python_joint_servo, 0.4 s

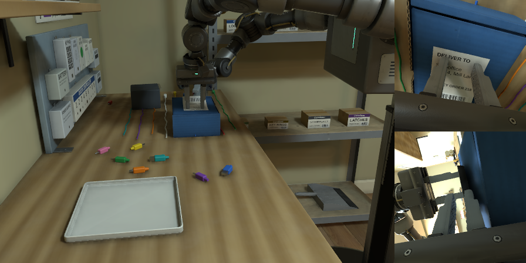R joints 82 45 -124 93 26 33 -15, 560 -121 93, 14 98 -12, 2 -12 -99, 14. L joints 102 -1 -108 78 -66 16 89, 558 -20 83, 2 -14 -99, 99 13 0, 34. Torso joints 706. Base. Camera 489 1053 371, 6 -94 -33, -100 -5 -2
right.servo_j([1.435, 0.777, -2.167, 1.622, 0.460, 0.576, -0.266])
right.gripper.move(0.014)
left.servo_j([1.788, -0.013, -1.887, 1.361, -1.156, 0.280, 1.547])
left.gripper.move(0.034)
torso.move(0.706)
base.move(0.000, 0.000, 0.000)

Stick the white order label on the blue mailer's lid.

right.servo_j([1.643, 0.947, -2.184, 1.743, 0.236, 0.631, -0.295])
right.gripper.move(0.030)
left.servo_j([1.800, -0.092, -1.886, 1.256, -1.174, 0.332, 1.531])
torso.move(0.705)
